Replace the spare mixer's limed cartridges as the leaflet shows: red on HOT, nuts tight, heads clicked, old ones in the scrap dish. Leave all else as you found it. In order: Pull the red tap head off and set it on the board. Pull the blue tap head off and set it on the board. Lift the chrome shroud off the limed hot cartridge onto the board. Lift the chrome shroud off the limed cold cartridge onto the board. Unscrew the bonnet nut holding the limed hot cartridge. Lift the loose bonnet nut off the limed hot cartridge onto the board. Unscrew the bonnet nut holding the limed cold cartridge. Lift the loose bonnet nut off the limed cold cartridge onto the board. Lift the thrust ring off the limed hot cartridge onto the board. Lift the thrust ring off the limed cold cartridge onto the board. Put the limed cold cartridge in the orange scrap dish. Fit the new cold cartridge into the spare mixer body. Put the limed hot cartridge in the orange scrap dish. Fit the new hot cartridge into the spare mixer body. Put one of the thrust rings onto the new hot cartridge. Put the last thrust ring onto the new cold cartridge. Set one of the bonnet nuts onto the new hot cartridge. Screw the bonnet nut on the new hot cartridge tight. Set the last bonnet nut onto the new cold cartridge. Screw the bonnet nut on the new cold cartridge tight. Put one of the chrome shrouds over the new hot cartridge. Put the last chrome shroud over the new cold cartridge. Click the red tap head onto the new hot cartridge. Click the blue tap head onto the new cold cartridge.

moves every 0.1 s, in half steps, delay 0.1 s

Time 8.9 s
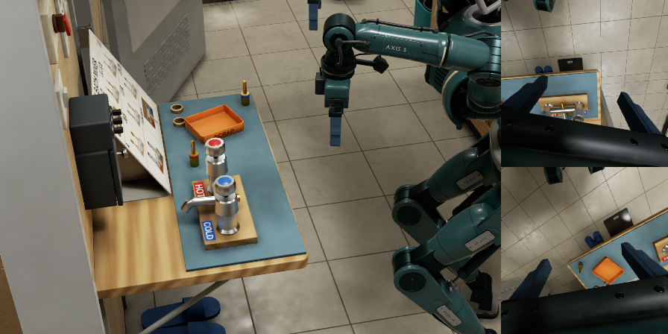C536 R532737728501600500485500401110e588699775 L536740611500600499485499401110e609701604

hold
R500496500 L500496500
R500484500e500482500 L500482500e500482500
R500466500e500464500 L500466500e500464500
R500452500e500454500 L500452500e500454500
R500444500e500456496 L500446500e499454503
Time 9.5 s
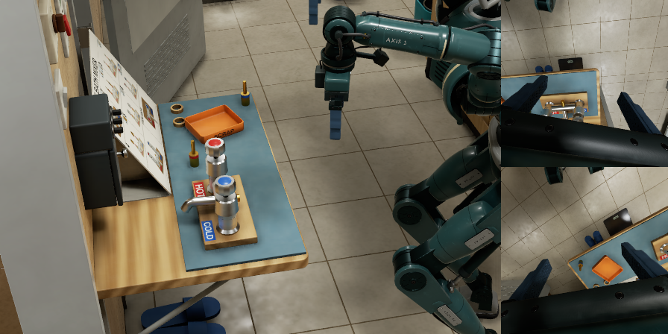C536 R532732728501600500485500401110e588695775 L536735611500600499485499401110e609697605

R500452500e501458497 L500452500e499456503
R500458500e500458500 L500456500e500458500
R500458500e500458500 L500458500e500458500
R500458500e500458500 L500458500e500458500
R500462500e499458503 L500462500e502460499
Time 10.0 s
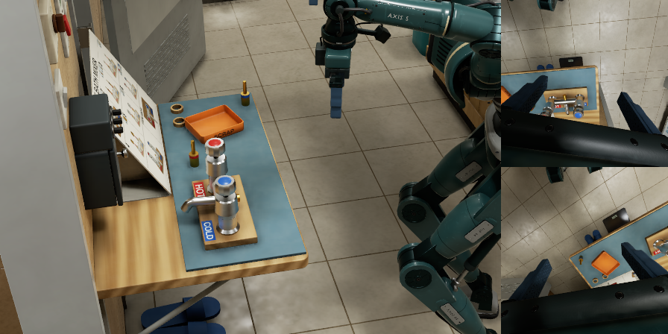C536 R532719728501600500485500401110e588684775 L536723611500600499485499401110e608686605

R500472500e499460507 L500472500e502462495
Re500476504
hold
hold
hold
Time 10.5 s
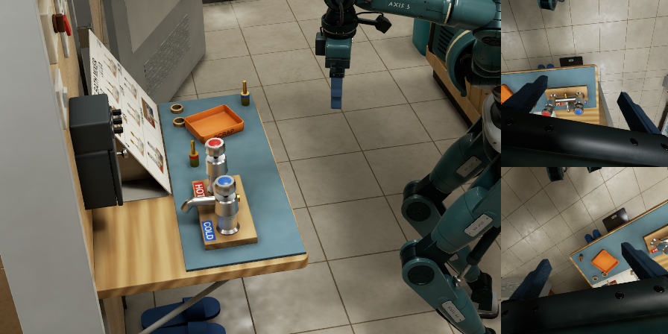C536 R532715728501600500485500401110e588676775 L536718611500600499485499401110e609679604

hold
hold
B502502501
B505506504
B509510506
B512514509
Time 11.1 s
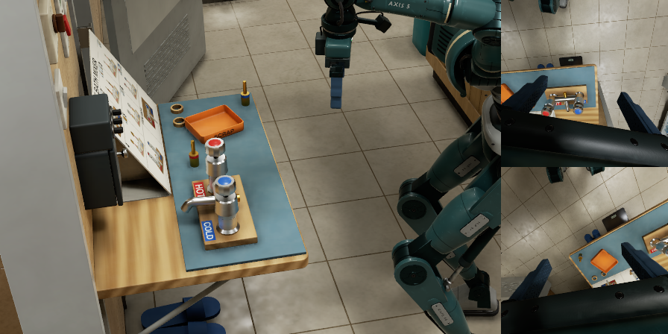C536 R531715727501600500485500401110e587676774 L535718610500600499485499401110e608679603

B516519511
B519523514
B522526516
B525529518
B527531519
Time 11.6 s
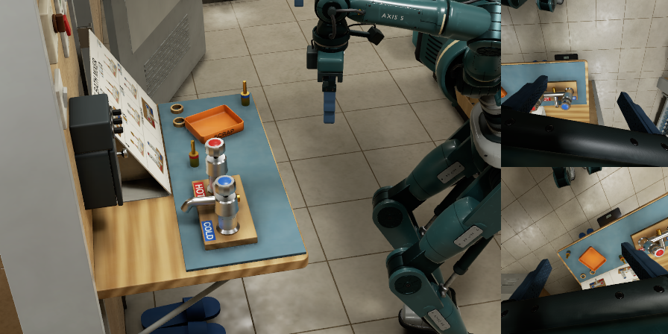C536 R520715713501600500490500401110e574676763 L530718596500600499490499401110e603679593

B529534520
B530536522
B532538524
B533539524
B534540524
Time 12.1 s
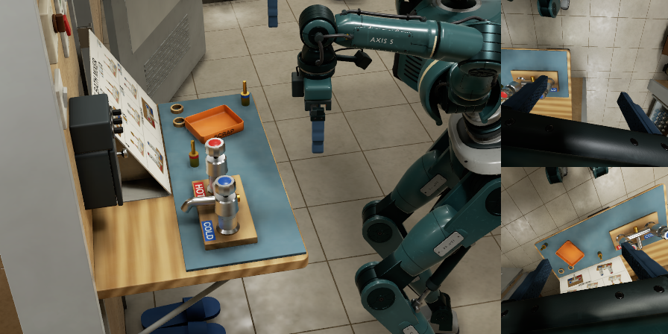C536 R503715687501600500497500400110e553676741 L522718571500600499498499400110e595679574

B533540524
B533540524
B533539524
B532538523
B530536522
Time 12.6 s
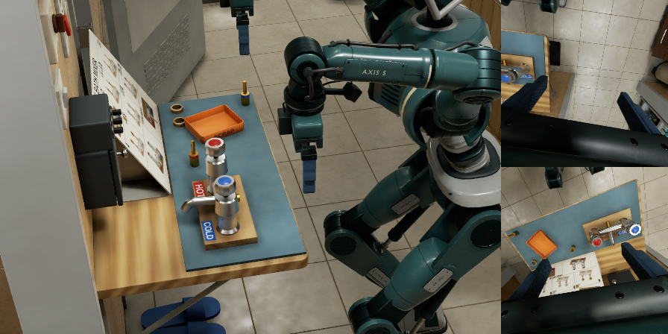C536 R486715656501600501506500400110e530676714 L514718542500600499506499400110e587679551

B529535521
B527532520
B524529518
B521524515
B518521513
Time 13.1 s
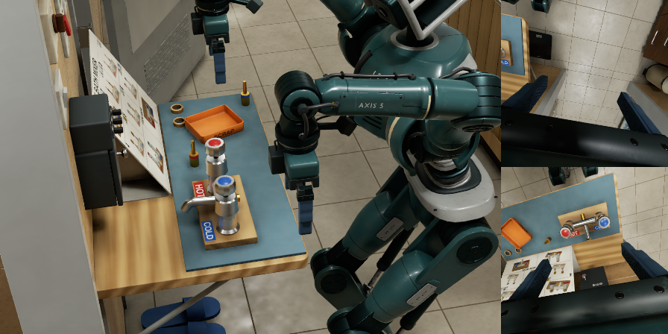C536 R473715628501600501514501401110e514676690 L510718517500600500514500401110e582679532

B515518511
B512514508
B509509506
B505505503
hold
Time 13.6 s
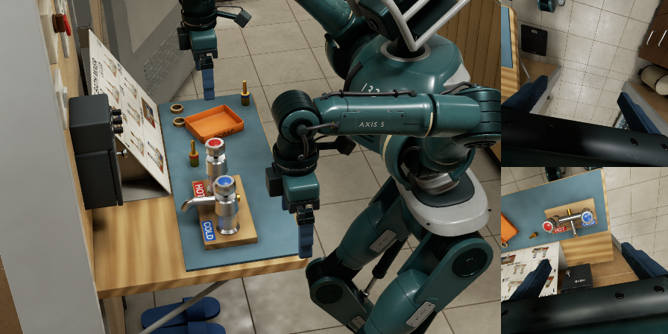C536 R468715615501600501517501402110e506676677 L509718505500600500518500402110e580679522

hold
hold
hold
hold
hold
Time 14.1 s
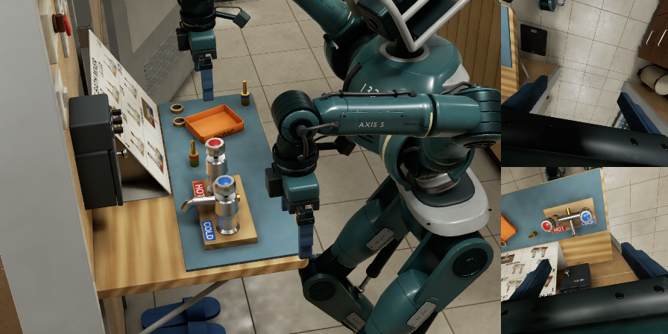C536 R468715614501600501518500402110e506676677 L509718504500600499518499402110e580679522

R501524518500500500460
R500552538500500500460
R498574556500500500460
R500582562500500500466e491506575
R500586564e493510575
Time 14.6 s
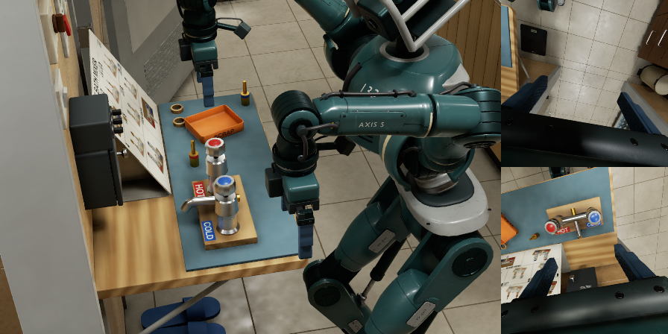C536 R468726623500600501518501402085e503677686 L509718504500600499518499402110e580679522

R502586563e493514570
R500590564e491520567
R500588564498502501500e493522563
R500588564e493526558
R501588561
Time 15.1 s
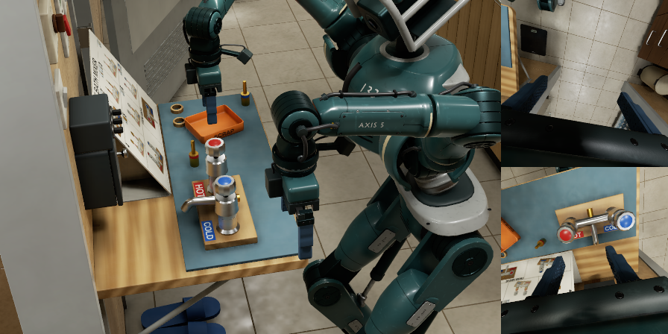C536 R468750640500600500517500401065e501681705 L509718504500600499518499402110e580679522

R500578550e485540547
R500564537e484540538
R500536521e491524521
hold
hold
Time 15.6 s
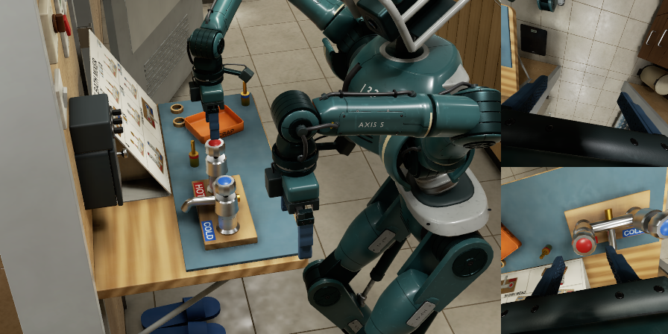C536 R468766650500600500517500401065e498690716 L509718504500600499518499402110e580679522

hold
R500520500
R502540499
R503554501
R500556500e477536504
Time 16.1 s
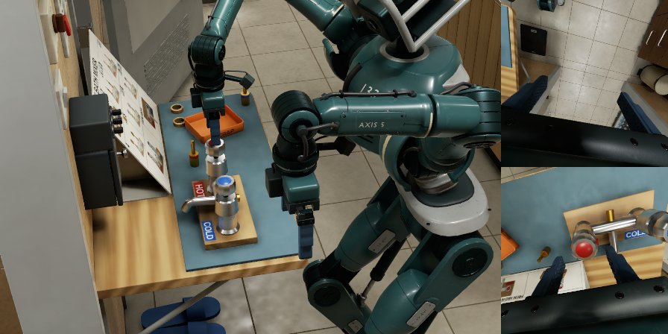C536 R468771649500600500517500401065e497691715 L509718504500600499518499402110e580679522

R500556500e477538504
R500548500
R500532500
R500516500
hold
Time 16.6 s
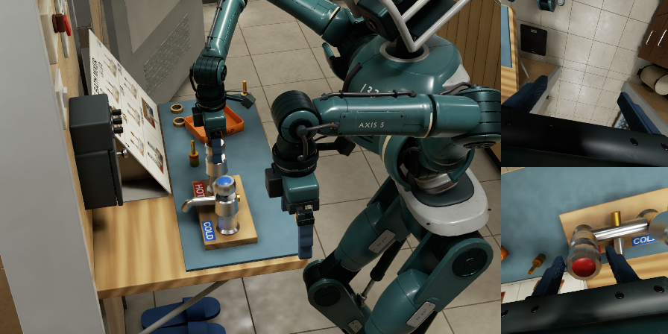C536 R469783649500600500517500401065e492698715 L509718504500600499518499402110e580679522

hold
R500498500500500500460
R500498500500500500460
R498500501500500500460
R498500501500500500460
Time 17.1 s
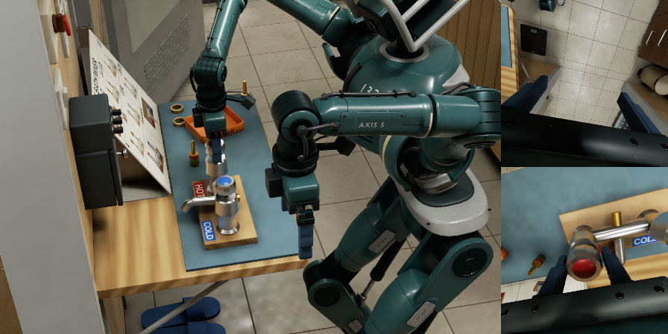C536 R469783650500600500517500401048e492698715 L509718504500600499518499402110e580679522

R499500498500500500490
R499500498500500500490
R499500498500500500490
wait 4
R500490500
R500478500
R500460500
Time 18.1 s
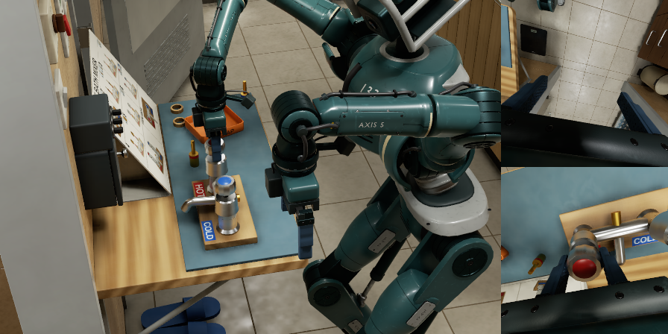C536 R469782650500600500517500401046e492698715 L509718504500600499518499402110e580679522

R500452500
R500466500
R502486499
hold
hold
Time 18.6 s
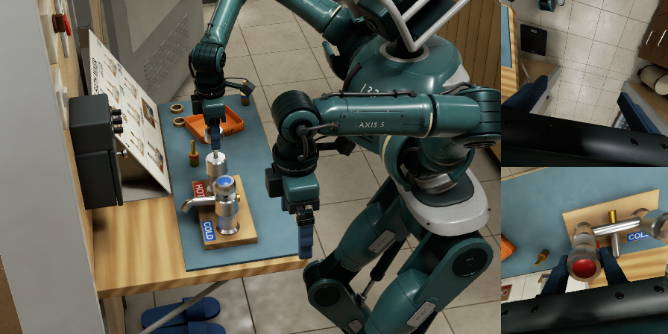C536 R469774650500600500517500401046e494696717 L509718504500600499518499402110e580679522

R504496528
R507496558e526500552
R509508584e531522579
R513528595e531548590
R512542598e534570595
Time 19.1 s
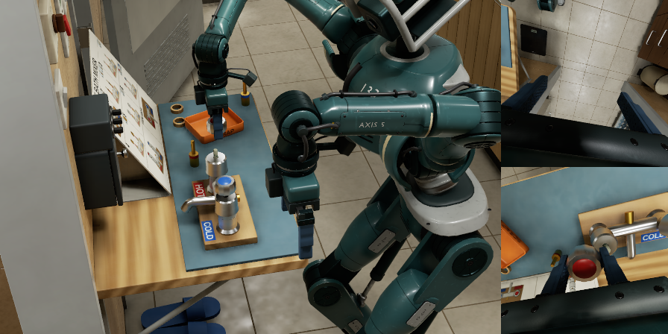C536 R470775662500600500517500401046e498697726 L509718504500600499518499402110e580679522

R513550595e540578590
R512556594e546576580
R512562589e548574567
R510570581e549566556
R509578570e544556542
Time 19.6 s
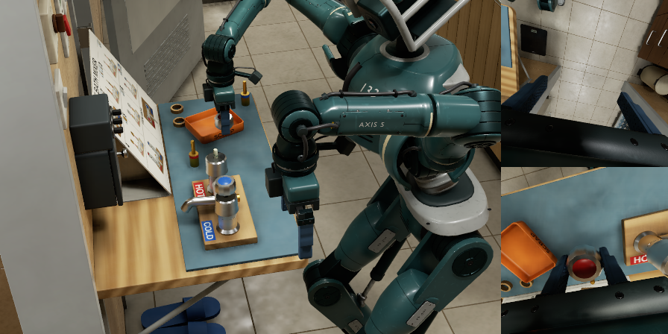C536 R474790687500600500517500401046e509717749 L509718504500600499518499402110e580679522

R506580549e528548526
R503574530e510536510
R501556515
R500536504
R499528498
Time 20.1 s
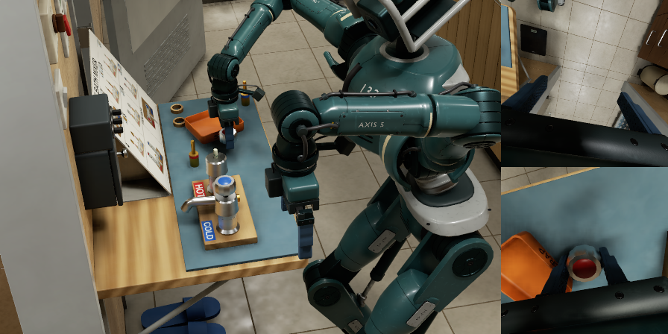C536 R475808697501600500517500401046e516728755 L509718504500600499518499402110e580679522

R499526498
R500518500
R500512500
hold
hold
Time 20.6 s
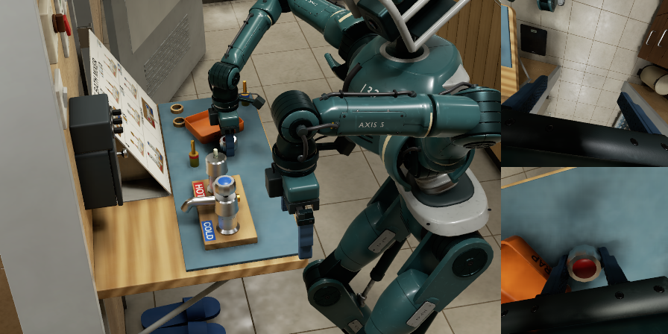C536 R475813697500600500517500401046e514730754 L509718504500600499518499402110e580679522

hold
R500502500500500500512
hold
hold
hold
R500492500
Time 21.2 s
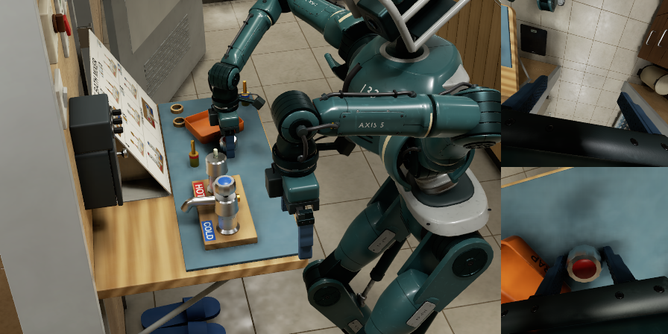C536 R475813697500600500517500401058e514730754 L509718504500600499518499402110e580679522

R500476500
R500460500
R500450500
R502442492500500500507
R501426477
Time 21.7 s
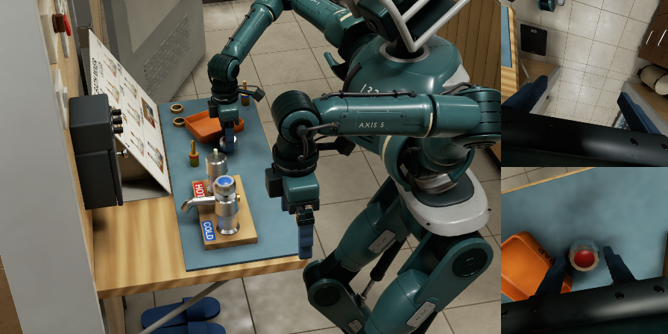C536 R475806697500600500517500401058e516728755 L509718504500600499518499402110e580679522

R501420456e480466484
R500426434
R501436418
R500444409
R500452404
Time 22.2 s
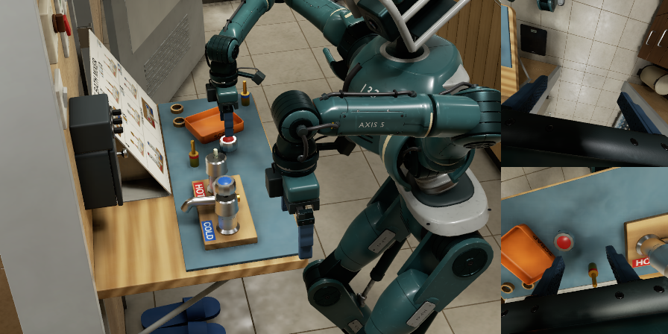C536 R475787683500600500517500401065e509720749 L509718504500600499518499402110e580679522

R502458403e444456426
R501464402
R499466398
R501472397
R501474397e461472407
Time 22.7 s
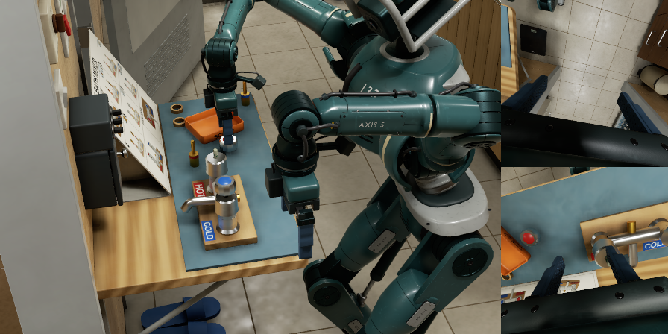C536 R475776658500600501517501401065e494710729 L509718504500600499518499402110e580679522

R501478397e467476406
R500480395e472482403
R502484394e478488401
R502488394e484492399
R500498404e489500408
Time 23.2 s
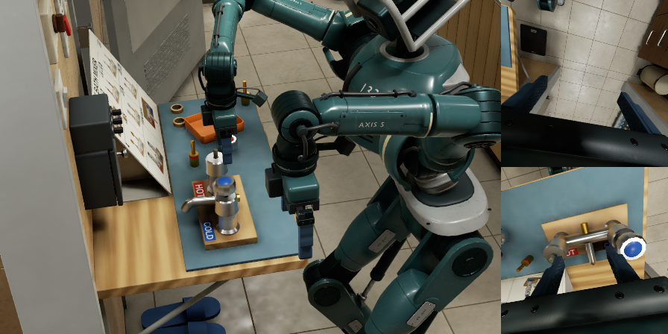C536 R475770630500600501517501401065e486704703 L509718504500600499518499402110e580679522

R500508420e493508424
R499512448e496508452
R499508478
hold
hold
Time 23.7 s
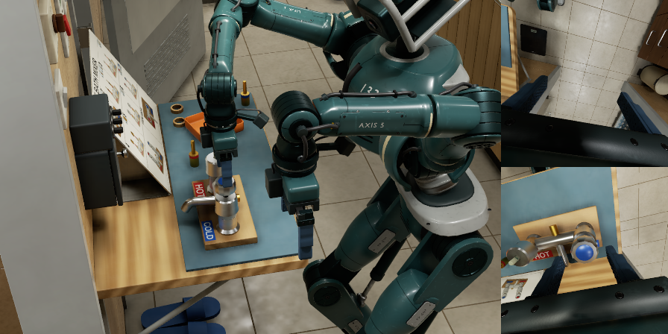C536 R475771613500600500517500401065e484705686 L509718504500600499518499402110e580679522

R500500500
R500510500
R498530501
R498546501
R497550499
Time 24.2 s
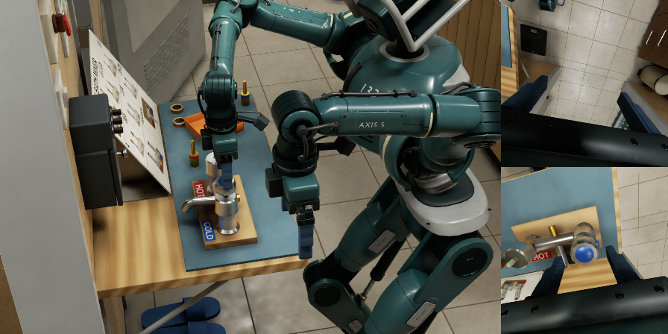C536 R475774613500600500517500401065e484707686 L509718504500600499518499402110e580679522

R498540501
R500526500
R500510500
hold
hold
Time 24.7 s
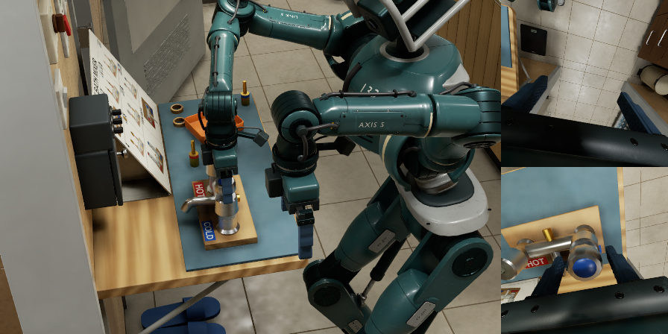C536 R475783613500600500517500401065e482711686 L509718504500600499518499402110e580679522

R500500500500500500460
R500500500500500500460
R500500500500500500460
R500500500500500500460
R500500500500500500460
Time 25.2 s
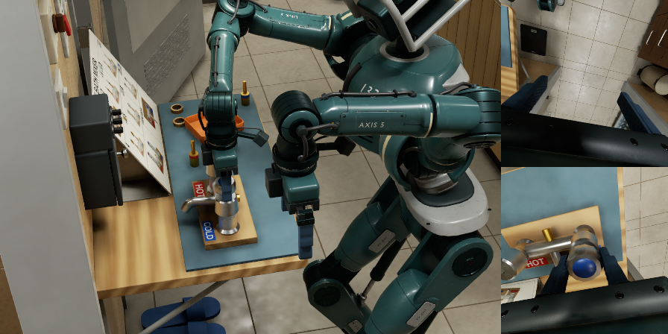C536 R475783613500600500517500401047e482711686 L509718504500600499518499402110e580679522

R500500500500500500490
R500500500500500500490
R500500500500500500490
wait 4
R500490500
R500476500
R500460500e507478501
R500452500e508474502
R500466500e505484502
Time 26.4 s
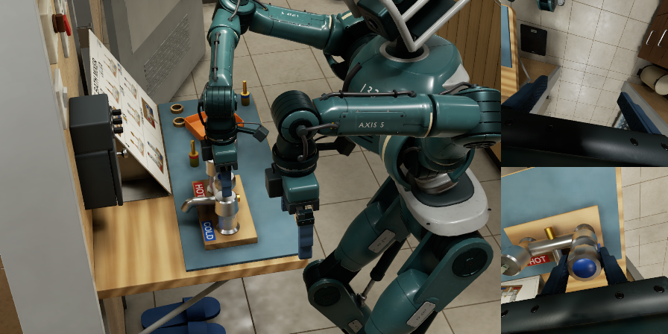C536 R475778613500600500517500401046e483709686 L509718504500600499518499402110e580679522

Re503494501
hold
hold
R510494526
R520494557
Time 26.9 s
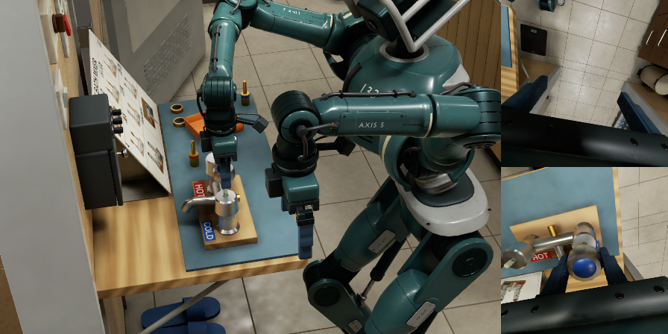C536 R475774613500600500517500401046e484707686 L509718504500600499518499402110e580679522

R527506583
R533526594e510502590
R535540597e515508590
R535546597e518516591
R533554594e519524585
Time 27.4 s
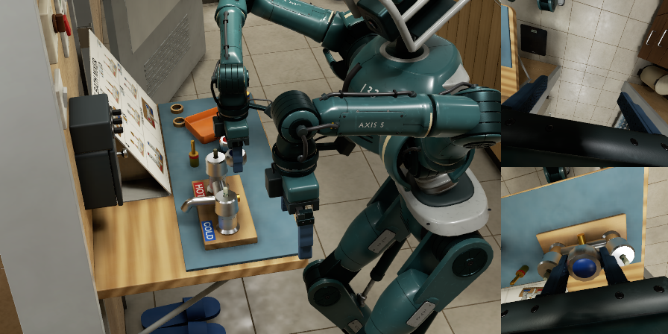C536 R482778633499600500517500401046e486706707 L509718504500600499518499402110e580679522

R531562590e522528577
R528570580
R523576572
R517578552
R511576533
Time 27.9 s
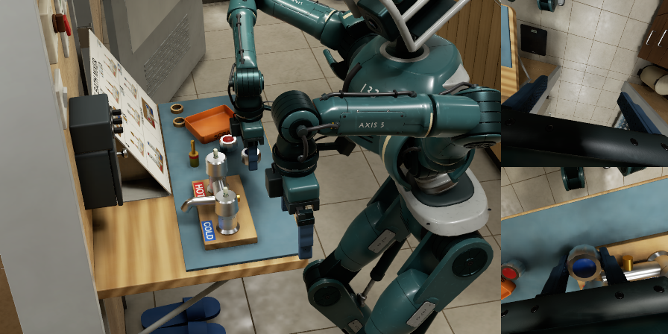C536 R490795656500600500517500401046e491715727 L509718504500600499518499402110e580679522

R506558515
R500540504
R500530500e492510490
R499528498
R499522498
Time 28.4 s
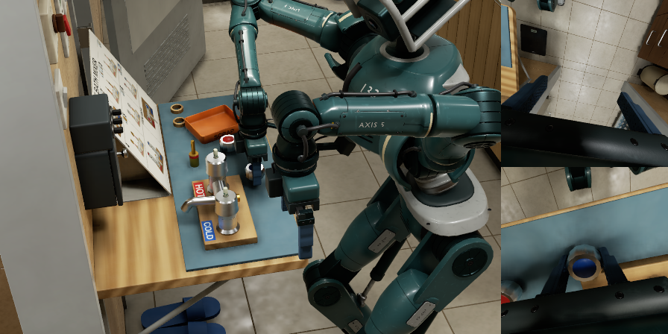C536 R491810660500600500517500401046e490723728 L509718504500600499518499402110e580679522

R500512500
hold
hold
R500504500502500499512
hold
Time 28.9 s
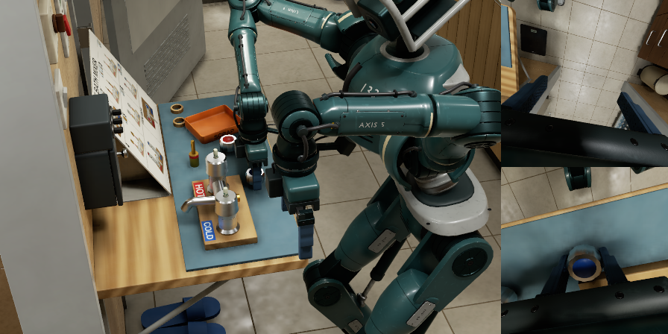C536 R491813660500600500517500401047e490724728 L509718504500600499518499402110e580679522

R500502500500500500500
hold
R500490500
R500476500
R500462500
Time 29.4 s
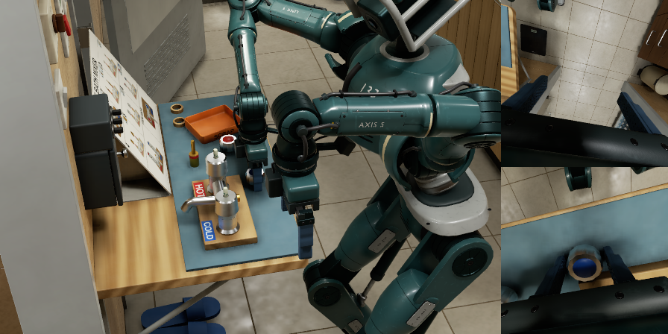C536 R491812660500600500517500401058e489724727 L509718504500600499518499402110e580679522

R500452500
R497438499500500500510
R488418495e516456509
R474406487e514450501
R457404480e509456491
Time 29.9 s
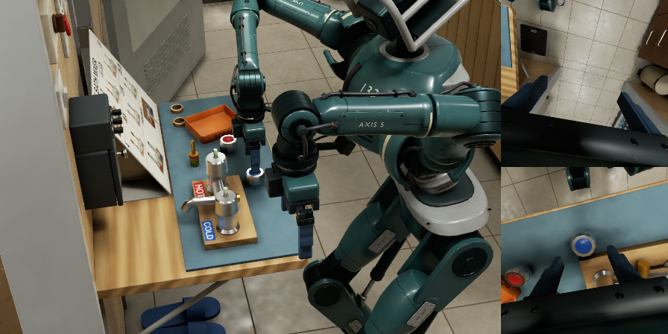C536 R489795660500600500517500401068e493717730 L509718504500600499518499402110e580679522

R442414473e499464478
R429424466e491468466
R429450466
R435480469
R452502478
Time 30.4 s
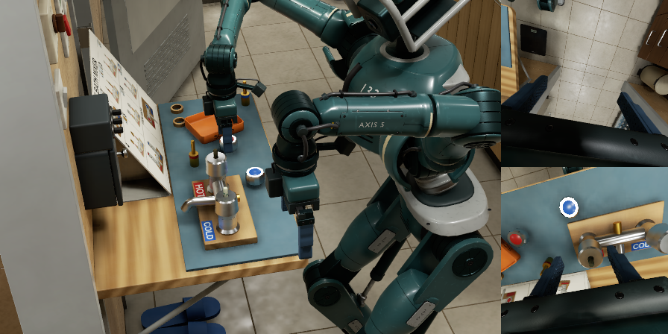C536 R473776652500600500517500401068e492707724 L509718504500600499518499402110e580679522

hold
R495502498
hold
hold
R500518500
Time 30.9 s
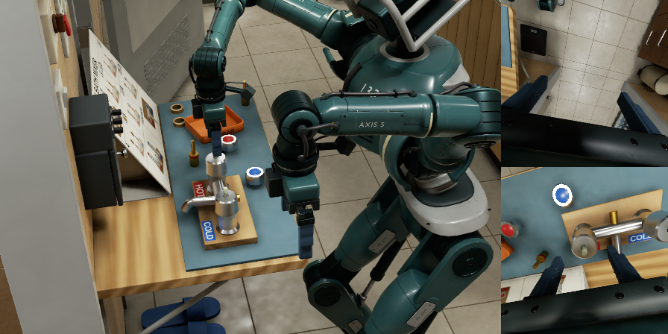C536 R469777650500600500517500401068e490708720 L509718504500600499518499402110e580679522

R501538502
R501552502
R500554500
R500550500e492516493
R500544500
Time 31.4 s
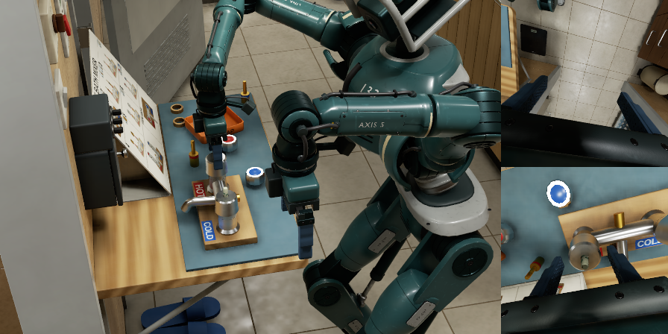C536 R469788650500600500517500401068e488713720 L509718504500600499518499402110e580679522

R499530498
R499516498
hold
hold
R500500500500500500460
R500500500500500500460
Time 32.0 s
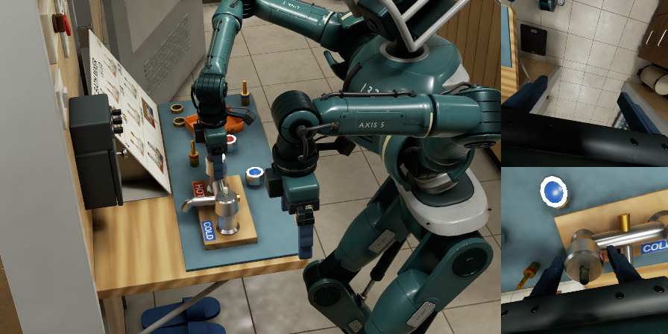C536 R469793650500600500517500401068e487715719 L509718504500600499518499402110e580679522

R500500500500500500460
R501500502500500500460
R501500502500500500460
R500500500500500500490
R500500500500500500490
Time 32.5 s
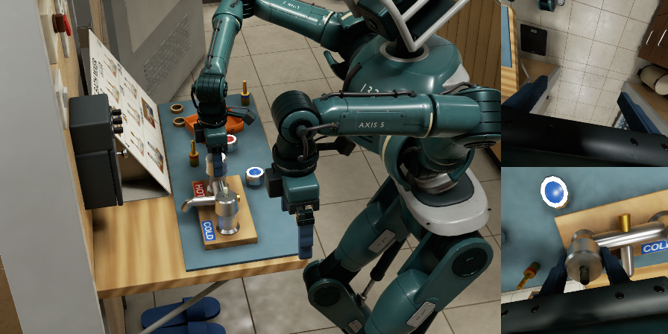C536 R469793650500600500517500401050e487715719 L509718504500600499518499402110e580679522

R502500499500500500490
hold
R500500500
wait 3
R500496500
R500490500
R500482500
R500476500
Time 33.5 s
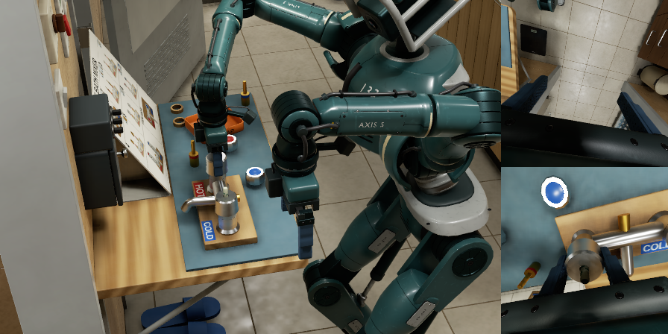C536 R469793650500600500517500401050e487715719 L509718504500600499518499402110e580679522

R500466500
R500454500
R502448499
R500448500e511474503
R500448500e510474501
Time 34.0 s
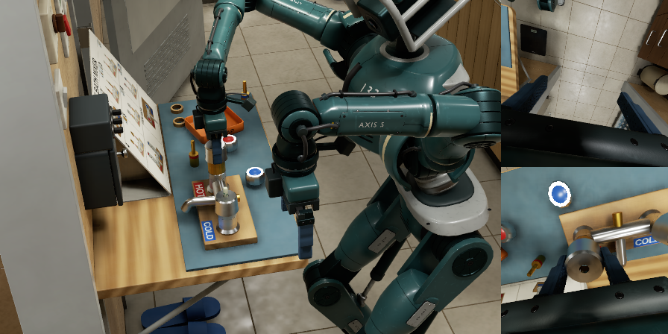C536 R469783650500600500517500401050e489711720 L509718504500600499518499402110e580679522

R500452500e510476501
R500470500
R500490500
hold
hold
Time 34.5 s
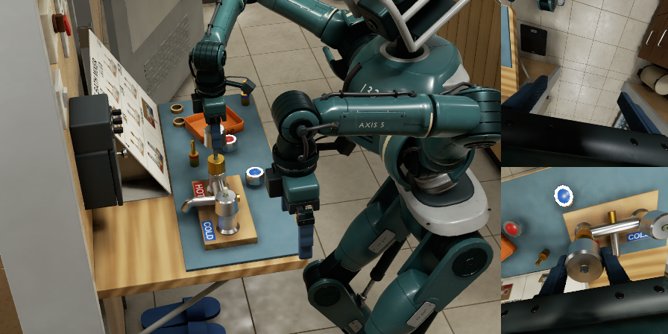C536 R469773650500600500517500401050e491706721 L509718504500600499518499402110e580679522

R498496530
R498494563
R498508588
R499530594
R496558584e534536563
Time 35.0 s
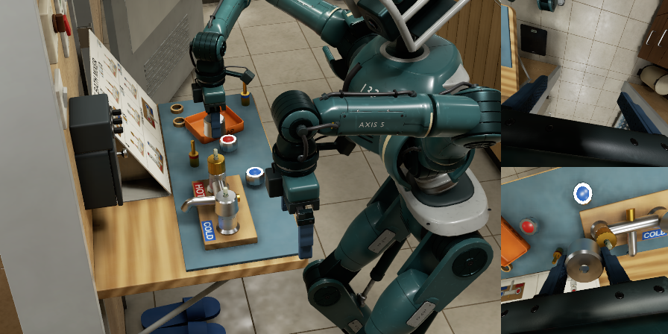C536 R468774663500600500517500401050e495709730 L509718504500600499518499402110e580679522

R496580568e525538546
R498596547e513538527
R498600530
R500594516
R499580507
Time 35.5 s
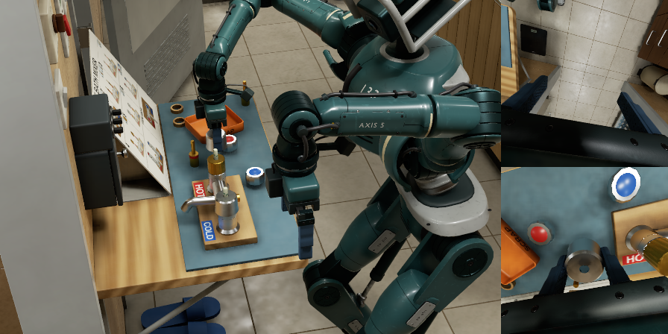C536 R468797677500600500517500401050e501719741 L509718504500600499518499402110e580679522

R499560503
R500538500
R500528500
R500526500
R499518498
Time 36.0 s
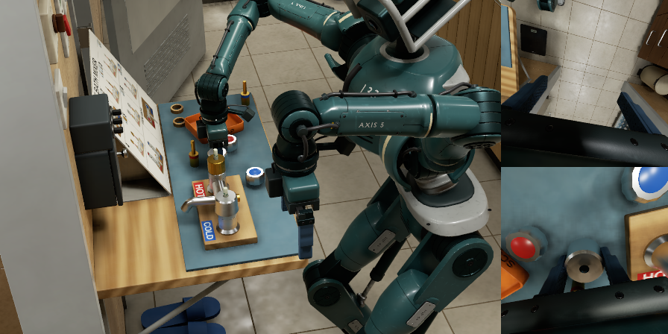C536 R468810678500600500517500401050e498725740 L509718504500600499518499402110e580679522

R499510498
R500504500
hold
hold
R500502500500500500513
hold
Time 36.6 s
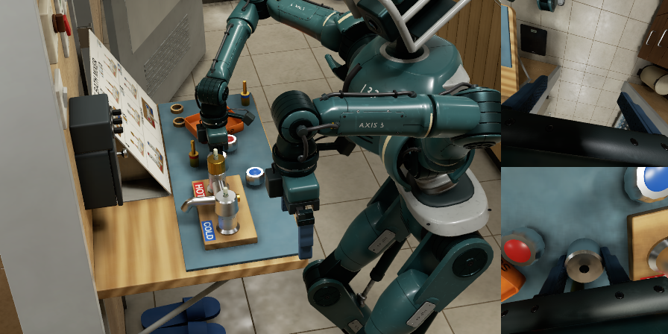C536 R468812678500600500517500401050e498727740 L509718504500600499518499402110e580679522

hold
hold
R500488500e502486499
R500466500e506478503
R500446500
